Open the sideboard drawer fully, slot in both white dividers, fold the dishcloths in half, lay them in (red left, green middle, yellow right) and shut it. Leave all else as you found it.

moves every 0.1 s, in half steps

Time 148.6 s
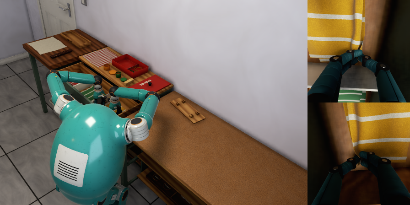C538 R444834633498600502571500570000t500495646i512510648m488511646e512761598 L415833662503600498429500429000t500505645i512500644m488492647e346754637

hold
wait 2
Rt500512493i500489495m500492497 Lt500491495i500501499m500511495
Rt500500497i500499498m500500499 Lt500502498i500491502m500500498
Rt500486499i500509499m500509500 Lt500515500i500481503m500489499
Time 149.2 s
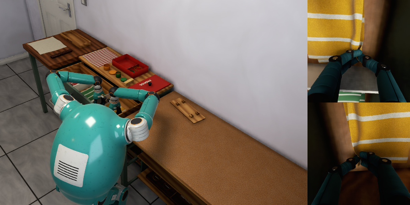C538 R443835632498600502571500570000t500494645i512509647m488511646e512761598 L415834661503600497429500429000t500506644i512498644m488491647e346754637

Rt500481500i500514500m500512501 Lt500519501i500478503m500485500
Rt500481500i500514500m500512501 Lt500518501m500485500
Rt500490500i500508500m500507500 Lt500509500m500492500
Rt500497500m500503500 Lt500503500m500497500
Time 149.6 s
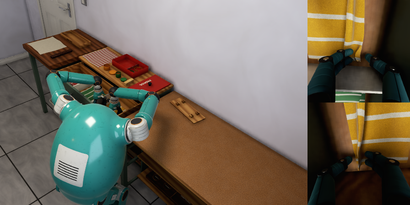C538 R443835632498600502571500570029t500476645i512522646m488522647e512761598 L415834661503600497429500429028t500524645i512479646m488477646e346754637

hold
R500496500 L498496500
R502488500 L500488500
R502472502 L500472502
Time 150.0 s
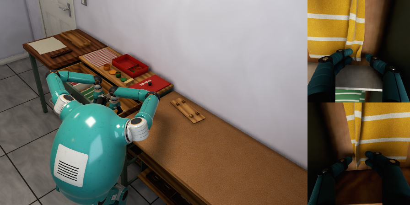C538 R444833632497600502571500570030t500476646i512523646m488523647e512761598 L415833661502600497429500429030t500524645i512478647m488477647e346754637

R503454504 L502454502
R503434504 L505436503
R503420505e508450498 L505420505
R506408507 L508408507
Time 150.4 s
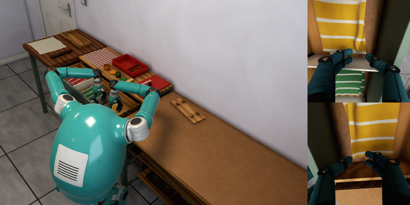C538 R445818633498600502571500570030t500476646i512523646m488523647e513753598 L416818662503600498429500429030t500524645i512477647m488477647e345749636

R505402505 L508402507
R507400505 L508402507
R508400507e500472498 L508402509e510462500
R506414507e497452495 L506414507
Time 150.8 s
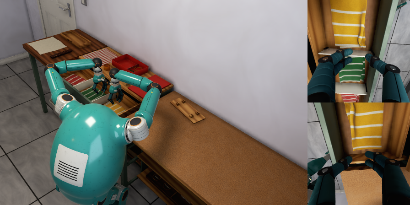C538 R446797635498600502571500570030t500476646i512523646m488523647e514744597 L417796664503600498429500429030t500524645i512477647m488477647e347741636

R505438505500500500500e500450492 L505438505
R503460504e501468494 L502464502
hold
L500498502
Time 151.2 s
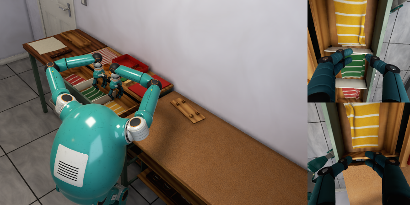C538 R447791635498600502571500570030t500476646i512523646m488523647e514737596 L418790664502600497429500429030t500524645i512477647m488477647e348738636

hold
hold
L478508492504504497500
L454518485507510494500
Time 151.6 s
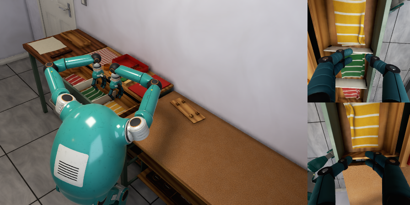C538 R447791635498600502571500570030t500476646i512523646m488523647e514737596 L415791664504600499428502431030t500524645i512477647m488477647e346738635

L426526477509514494500
L406534471511518492500
L401538465514522489500
L406538462514526487500
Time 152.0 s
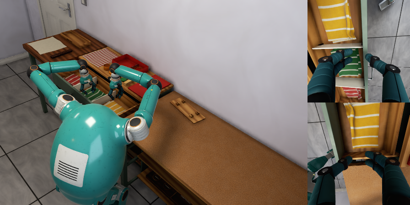C538 R447791635498600502571500570030t500476646i512523646m488523647e514737596 L396798657511599507419513443030t500524645i512477647m488477647e327736618

L422538457513530485500
L437540452510532481500
L449544453510530480500
L460554463512526479500
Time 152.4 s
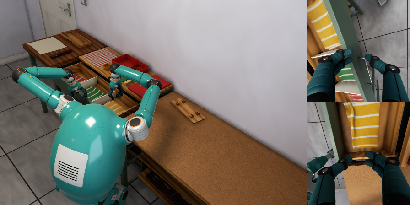C538 R447791635498600502571500570030t500476646i512523646m488523647e514737596 L383808648527596511412529463030t500524645i512477647m488477647e315727596

R500500500 L476570481510516480500
L491582494508506480500
L501584504508502480500
L506576511508500478500
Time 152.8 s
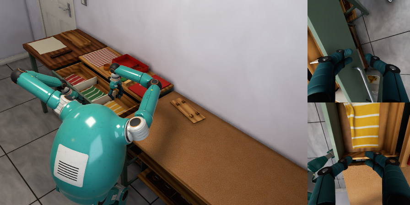C538 R447791635498600502571500570030t500476646i512523646m488523647e514737596 L382825647542589515416545470030t500524645i512477647m488477647e315727594

L521556524508498478500
L537536539508498480500
R500500500 L552520555508494482500
L568510570510490481500
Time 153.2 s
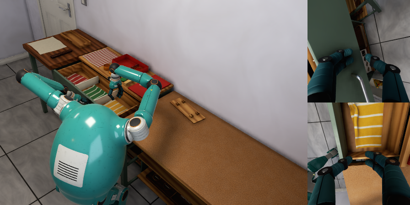C538 R447791635498600503571500570030t500476646i512523646m488523647e514737596 L391832655555581522425559471028t500524645i512477647m488481646e317734603

L575506576509488484500m500496501
L577504578509488484500m500495501
L572502573509488484500m500495501
L565502566507488486500m500494501
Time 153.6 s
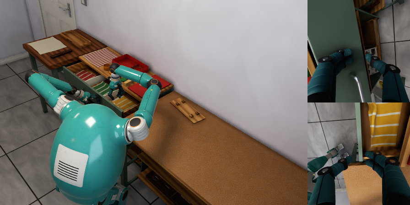C538 R447791635498600502571500570030t500476646i512523646m488523647e514737596 L405833669561573530434568469029t500524645i512477647m488480646e323743616

L562502563507490486500m500494501e539528549
L562502565507490486500m500494501
L565502566507488486500m500493501
L568506570509486486500m500492502e526584527
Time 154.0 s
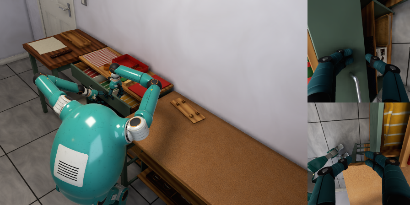C538 R447791635498600502571500570030t500476646i512523646m488523647e513736596 L419833683565565538443576468028t500524645i512477647m488480646e330752625

L570506573509486484500m500491502e534590526
L573502577509486484500e545586528
L566504570507488486500
L549504551506492491500m500492502
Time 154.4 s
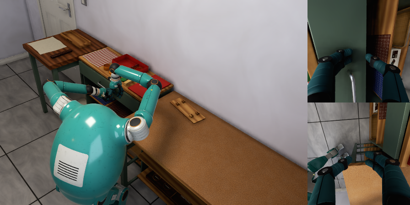C538 R447791635498600502571500570030t500476646i512523646m488523647e514737596 L436834700568554549456584468030t500524645i512477647m488476646e339769631

L534500534
L521502522m500495502
L518500519500498500500
L516500517m500497501
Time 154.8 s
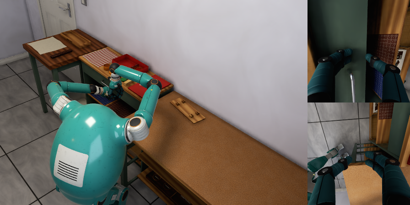C538 R447791635498600502571500570030t500476646i512523646m488523647e514737596 L440834704568553551458585468031t500524645i512477647m488474647e345772634

L515500515
L513500514m500498501
L510502510
hold
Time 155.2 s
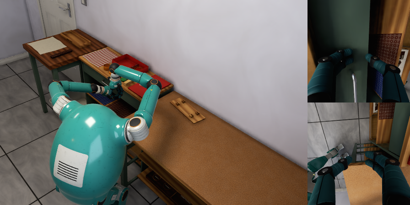C538 R447790635498600503571500570030t500476646i512523646m488523647e513737596 L442833706568552551458585469028t500524645i512478647m488481645e347772635

hold
Rt500499500i500501500 L505506503i500499500m500489503
Rt500491500i500509500m500509500 L497504495t500509500i500489500m500479502
Rt500485500i500515500m500515500 L484502481t500515500i500480500m500469501
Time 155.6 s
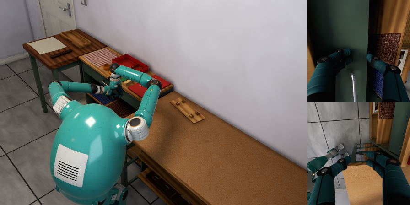C538 R447791635498600502571500570038t500472646i512527647m488527647e514737596 L441834706568553551458585468037t500528646i512473647m488475646e347773635

L466488462497504505500i500485500m500469500
L452476447494506509500i500492500m500475499
L445466442489508517500i500499500m500498499
L445458444484510522500t500501500m500510500
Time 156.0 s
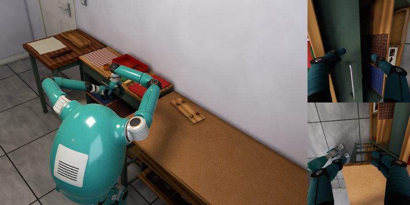C538 R447791635498600502571500570059t500461646i512538646m488538647e514737596 L431828695565561545449579466066t500539645i512462647m488450646e338762631

L444452448483510526500m500513500
L449456449483512526500
L462466455486510519500
L475478468488508513500m500502500
